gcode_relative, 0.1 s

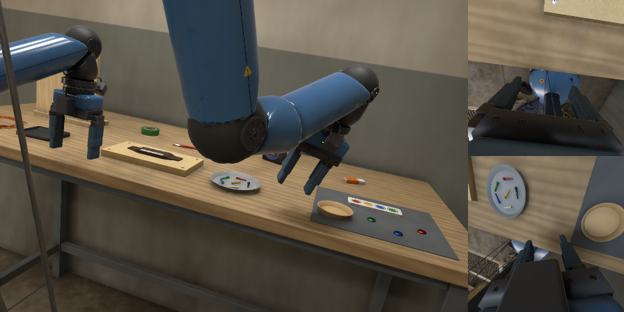R 479 -354 71, 8 32 -95, 34 -90 -27, 53. L 405 131 50, -5 1 -100, -6 -100 -1, 94. Camera -222 -396 293, 93 24 -26, 29 -94 16

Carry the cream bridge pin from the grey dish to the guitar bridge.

T1 G91 G1 X3.8 Y9.9 Z-1.9 A2.5 B3.5 C-7.4 S48.1
